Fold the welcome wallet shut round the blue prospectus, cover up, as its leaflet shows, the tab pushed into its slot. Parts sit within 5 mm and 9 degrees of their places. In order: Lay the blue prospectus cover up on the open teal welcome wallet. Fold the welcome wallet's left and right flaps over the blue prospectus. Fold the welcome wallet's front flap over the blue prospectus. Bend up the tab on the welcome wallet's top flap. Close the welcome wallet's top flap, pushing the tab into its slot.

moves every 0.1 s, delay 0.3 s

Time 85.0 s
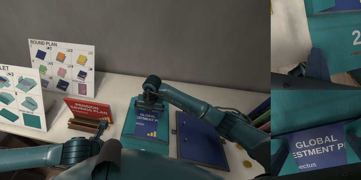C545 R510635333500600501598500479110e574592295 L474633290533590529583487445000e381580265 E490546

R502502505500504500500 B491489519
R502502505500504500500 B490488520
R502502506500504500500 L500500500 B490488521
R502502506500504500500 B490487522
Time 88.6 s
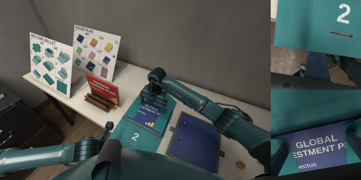C545 R516635346500600501586500450110e573590297 L477641294533590529583487445000e385584264 E490546

L510465516
L512469521
L513473524
L514478526
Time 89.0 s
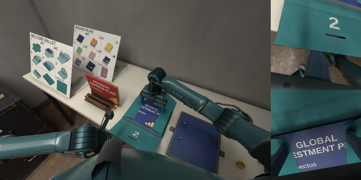C545 R516635346500600501586500450110e573590297 L479626298533590529583487445000e386579270 E490546

L515484527e516489521
L516491527
L516497528
L514504526
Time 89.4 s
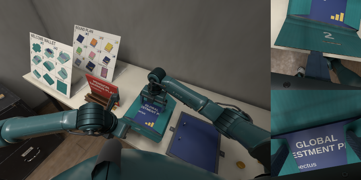C545 R516635346500600501586500450110e573590297 L484617306533590529583487446000e392575279 E490546

L513509524
L511514520
L509517516
L507518512
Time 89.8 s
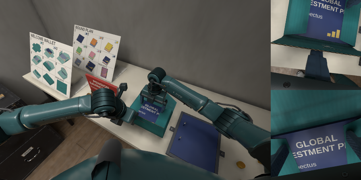C545 R516634346500600501586500450110e573590297 L491615317533590529583487446000e399573286 E490546

L505516510
L506513511
L506511513
L506512512
